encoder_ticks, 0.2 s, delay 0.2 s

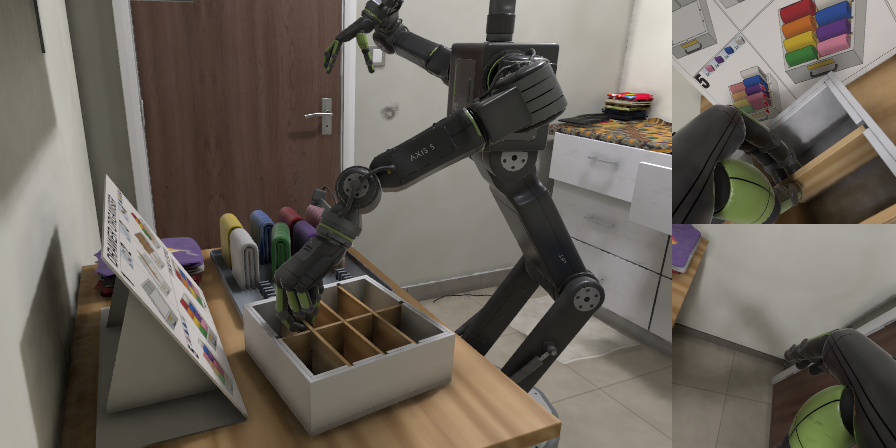R joints 118 56 -73 130 -88 100 -107, 364 -187 425, 0 0 -100, 100 0 0, 96, tips 15 -12 123, 21 106 124, 4 106 125, -13 107 122, -28 104 102. L joints 93 72 -123 73 70 -34 44, 506 583 79, -6 5 -100, -90 -43 4, 1, tips 15 -38 124, 24 -55 125, 7 -54 126, -11 -43 56, -22 -41 51. Torso joints 460. Base. Camera 507 1311 488, -7 -94 -32, -100 7 0
3394,2688,1216,3522,1052,3191,829,96,15,-12,123,21,106,124,4,106,125,-13,107,122,-28,104,102,3109,2864,651,2881,2843,1657,2550,1,15,-38,124,24,-55,125,7,-54,126,-11,-43,56,-22,-41,51,460,0,0,2048

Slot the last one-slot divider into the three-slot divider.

3394,2687,1215,3521,1052,3191,829,96,15,-12,123,21,106,124,4,106,125,-13,107,122,-28,104,102,3101,2860,651,2876,2840,1663,2555,0,16,-44,122,23,-52,124,7,-51,123,-11,-43,56,-22,-41,51,460,0,0,2048
